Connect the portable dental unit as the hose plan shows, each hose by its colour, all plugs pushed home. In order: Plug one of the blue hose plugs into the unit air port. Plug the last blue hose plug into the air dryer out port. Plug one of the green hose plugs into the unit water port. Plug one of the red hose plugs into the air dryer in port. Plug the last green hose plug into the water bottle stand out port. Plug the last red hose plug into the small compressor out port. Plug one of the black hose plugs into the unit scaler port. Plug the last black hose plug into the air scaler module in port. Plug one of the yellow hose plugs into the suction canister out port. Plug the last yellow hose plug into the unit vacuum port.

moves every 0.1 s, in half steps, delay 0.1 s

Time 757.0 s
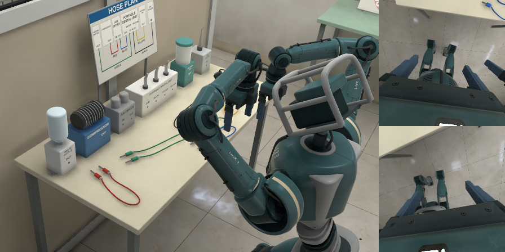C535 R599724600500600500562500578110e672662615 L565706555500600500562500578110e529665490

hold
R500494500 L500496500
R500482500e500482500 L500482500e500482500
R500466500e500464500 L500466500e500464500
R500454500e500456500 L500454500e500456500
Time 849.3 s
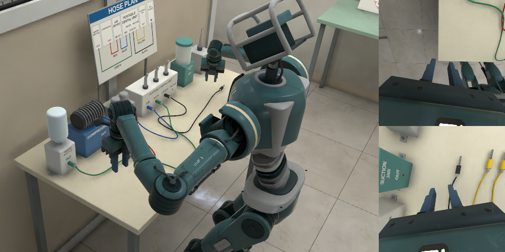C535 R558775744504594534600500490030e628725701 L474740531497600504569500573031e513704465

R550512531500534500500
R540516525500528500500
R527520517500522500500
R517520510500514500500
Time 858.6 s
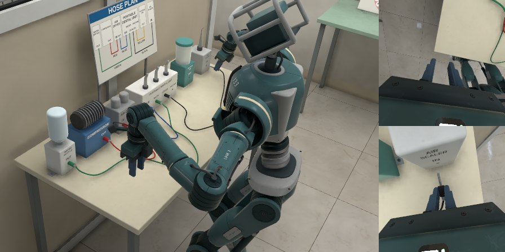C535 R566783787471594519553500585013e629704725 L487740528496600503553500585031e538704471

hold
hold
R496502506
R492504512
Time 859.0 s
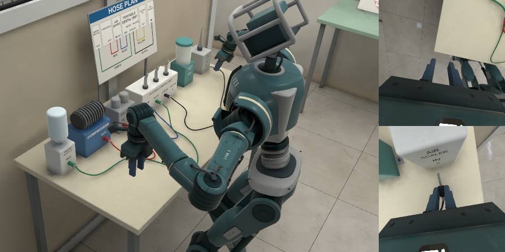C535 R566783787471594519553500585013e629704725 L487740528496600503553500585031e538704471

R489504514
R488504512501500502500
R487504510
R487502510
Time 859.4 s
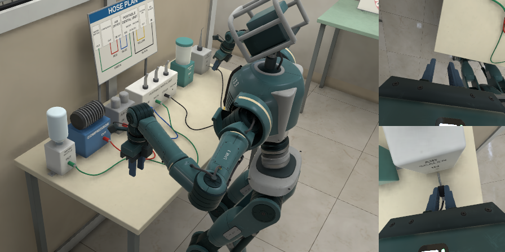C535 R564784790470594519553500585013e626708726 L487740528496600503553500585031e538704471

R487500510
R486500508
R483500512
R479502516
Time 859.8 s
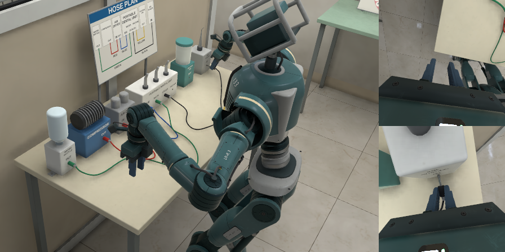C535 R560784792470593519553500585013e623711726 L487740527496600503553500585031e538704471

R476502515
R472504520
R472504520
R466504522
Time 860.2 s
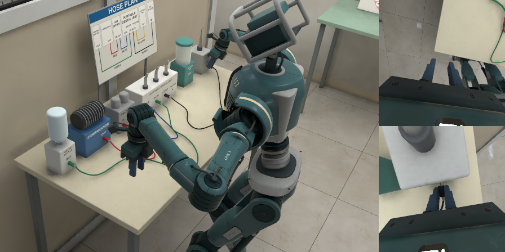C535 R557784794471594518552500585013e617716726 L488740527496600503553499585031e538704471

R476504515
R482504513
R494504507
R504504500
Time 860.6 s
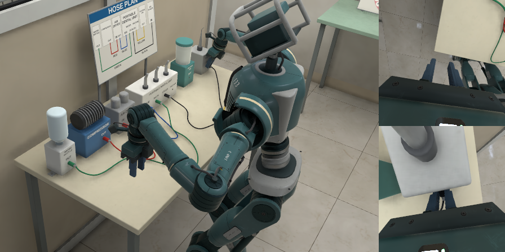C535 R555784795471594518553500585013e613718726 L488740527496600503553499585031e538704471

R504502498
R502502499
R502502499
hold
R502502499498500501517
hold
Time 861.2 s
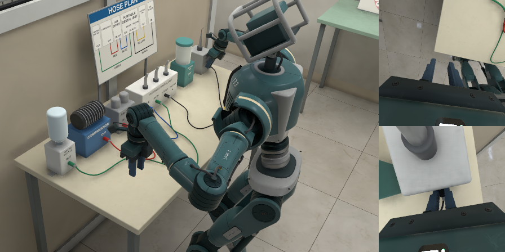C535 R555784795470593519553500585013e617717726 L487740528496600503553500585031e538704471

hold
hold
R500498500
R505488497
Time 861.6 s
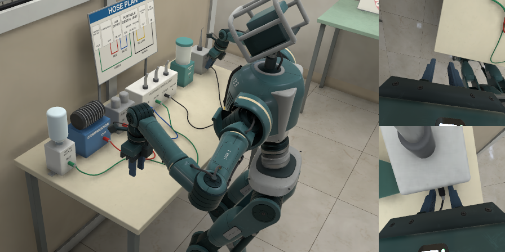C535 R556784795469593518553501585030e617717726 L487740528496600503553500585031e538704471

R510478493
R518466487502504499500
R526460479500508500500
R535464471500516500500
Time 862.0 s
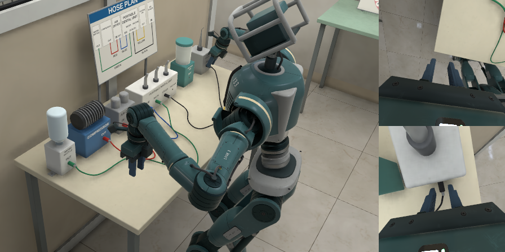C535 R559779793470593520555500584030e624709726 L487740528496600503553500585031e538704471

R537474465500524500500
R537486461498530501500
R540496457498534501500
R542502457498534501500
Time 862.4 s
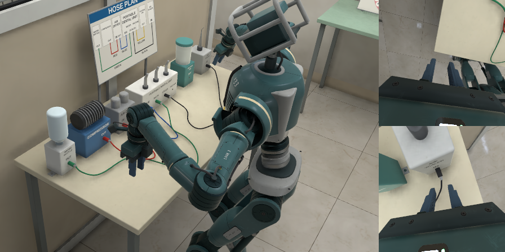C535 R568774785475593525570500571030e633693723 L487740528496600503553500585031e538704471

R540502457498534501500
R540502457498536501500
R540502457499536498500
R542502457499536498500e512462483
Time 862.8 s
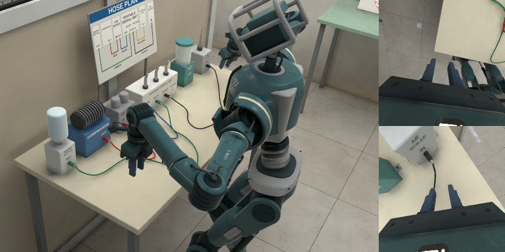C535 R576775777481594530585501553030e636684720 L487740528496600503553500585031e538704471

R542502457498538501500
R540502457498538501500
R540502457500536500500
R542502457500536500500
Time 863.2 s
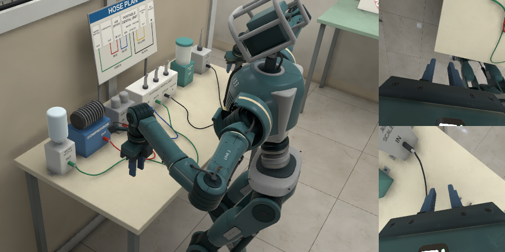C535 R585775767490594533596500527030e638676717 L487740528496600503553500585031e538704471

R542502457498536501500
R542502457498536501500
R541504455497538499500
R539506456497538499500
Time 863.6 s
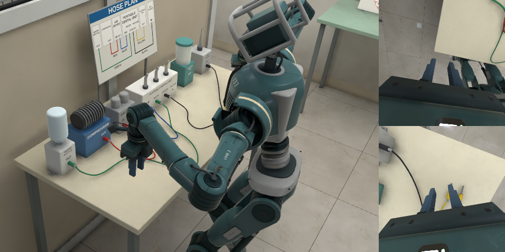C535 R594775758500594535600501500030e640670713 L487740528496600503553500585031e538704471

R538510458500536500500
R532514465500530500500
R525520473498526501500
R517520484498518501500
